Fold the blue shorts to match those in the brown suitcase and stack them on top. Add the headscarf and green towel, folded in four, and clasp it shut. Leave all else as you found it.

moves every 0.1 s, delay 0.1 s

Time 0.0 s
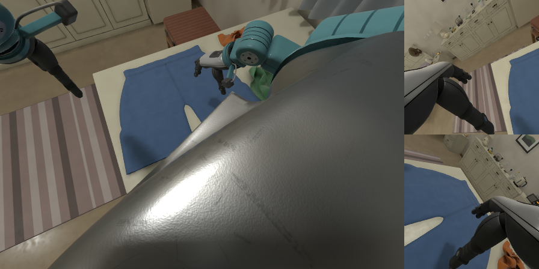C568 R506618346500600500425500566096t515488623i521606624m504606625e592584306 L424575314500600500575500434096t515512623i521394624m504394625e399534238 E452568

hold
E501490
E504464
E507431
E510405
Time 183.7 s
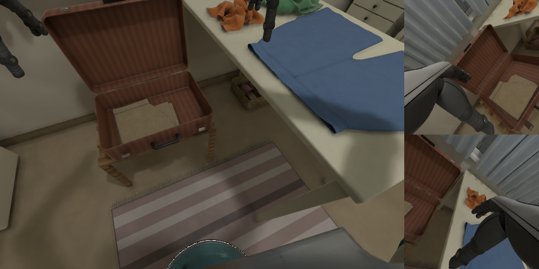C558 R532548356499600509490491599096t515488623i522606624m504606625e603510299 L418548328499600508510508401096t515512623i521394624m504393625e384548258 E486558

B486463510
B483454513
B481448514
B480443515
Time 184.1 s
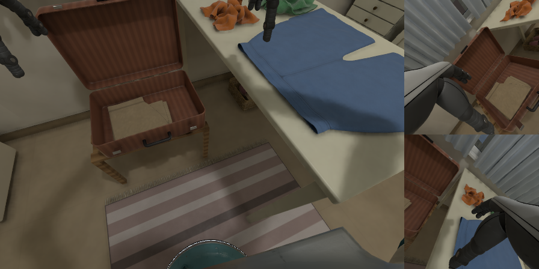C558 R532548356499600509490491599096t515488623i522606624m504606625e605510299 L418548328499600508510508401096t515512623i521394624m504393625e386548257 E486558

B479440516
B478440517
B479441517
B480444516
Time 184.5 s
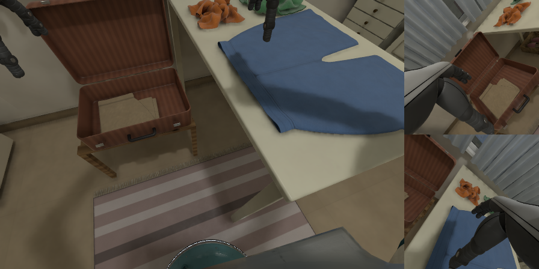C558 R532548356499600509490491599096t515488623i522606624m504606625e602510299 L418548328499600508510508401096t515512623i521394624m504393625e383548258 E486558

B482449514
B484456512
B487465510
B491474507
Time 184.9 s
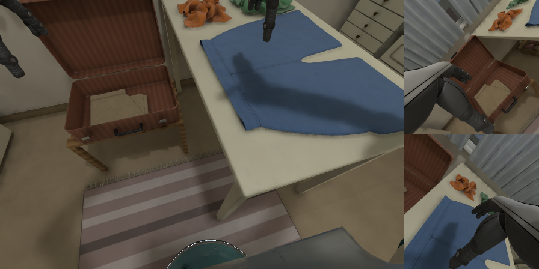C558 R532548356499600509490491599096t515488623i522606624m504606625e602510299 L418548328499600508510508401096t515512623i521394624m504393625e383548258 E486558

B495484504
B498493502
B500494502
B501487503
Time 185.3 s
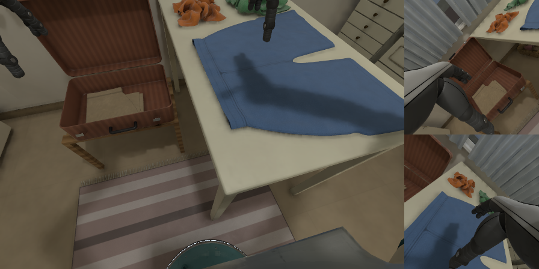C558 R532548356499600509490491599096t515488623i522606624m504606625e603510299 L418548328499600508510508401096t515512623i521394624m504393625e383548258 E486558

B502476505
B502465507
B503456510
B503449511
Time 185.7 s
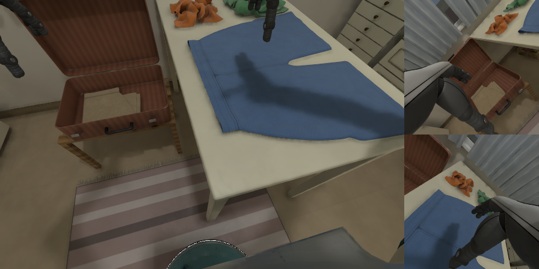C558 R532548356499600509490491599096t515488623i522606624m504606625e605510300 L418548328499600508510508401096t515512623i521394624m504393625e386548258 E486558

B504443512
B504439513
B505436515
B505434515
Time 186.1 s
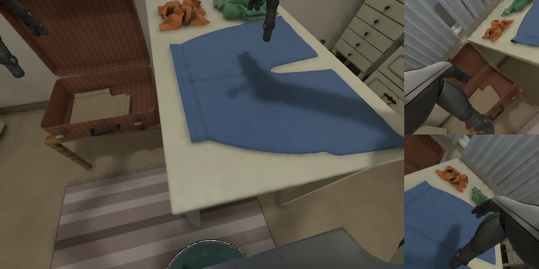C558 R532548356499600509490491599096t515488623i522606624m504606625e605510301 L418548328499600508510508401096t515512623i521394624m504393625e386548258 E486558

B505434515
B504435514
B504438514
B504443513
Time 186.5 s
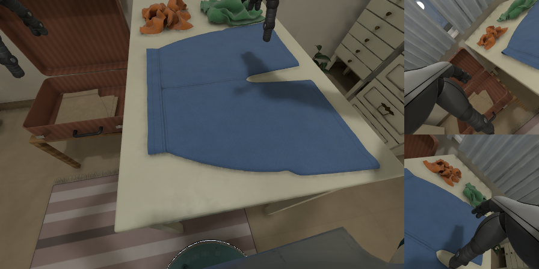C558 R532548356499600509490491599096t515488623i522606624m504606625e605510300 L418548328499600508510508401096t515512623i521394624m504393625e386548258 E486558

B504448511
B503455510
B503462509
B502471506
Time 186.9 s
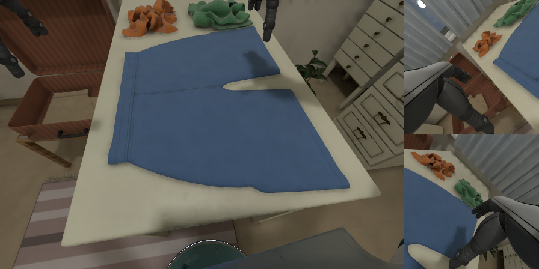C558 R532548356499600509490491599096t515488623i522606624m504606625e604510300 L418548328499600508510508401096t515512623i521394624m504393625e384548258 E486558

B501481504
B500491502
hold
hold
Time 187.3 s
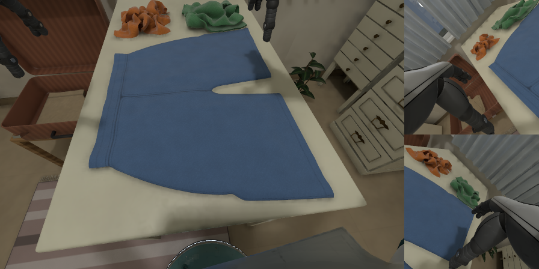C558 R532548356499600509490491599096t515488623i522606624m504606625e602510299 L418548328499600508510508401096t515512623i521394624m504393625e383548258 E486558

hold
hold
hold
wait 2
E503489
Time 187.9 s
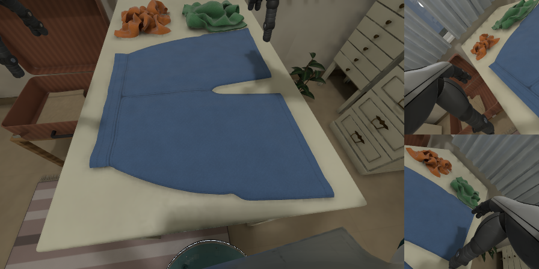C558 R532548356499600509490491599096t515488623i522606624m504606625e602510299 L418548328499600508510508401096t515512623i521394624m504393625e383548258 E486558

E511464
E520433
E528409
E529403
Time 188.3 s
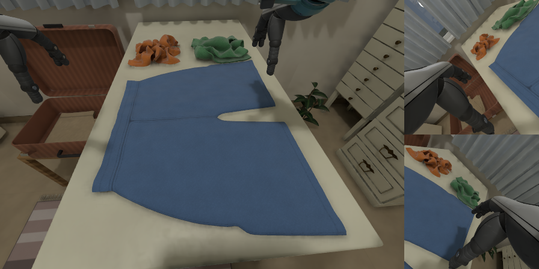C548 R538551352499600509495491599096t515488623i522606624m504606625e606513291 L423551330500600508505508400096t515512623i521394624m504393625e385551262 E489548

E525418
E515449
hold
hold
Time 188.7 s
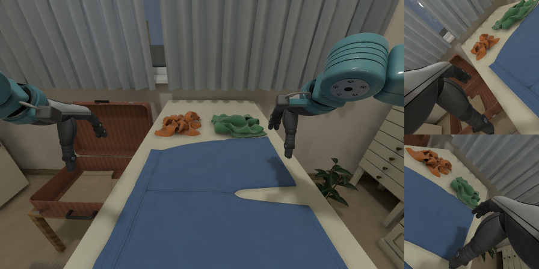C529 R550557345500600509505491599096t515488623i522606624m504606625e611520277 L434557335500600508495508400096t515512623i521394624m504393625e388557271 E495529

hold
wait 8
E500507
E500527
E500547
